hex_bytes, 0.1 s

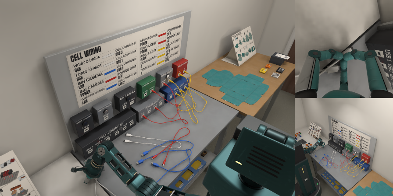R -289 967 622, -37 85 37, 32 -26 91, 4, tips 0 -11 136, 6 4 135, -10 6 134. Base. Camera 976, 1 61 79, 100 -1 0

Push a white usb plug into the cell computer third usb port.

8248127AB800800800FFF80080F7F77EC7F67EC80D7FC7F7800800800
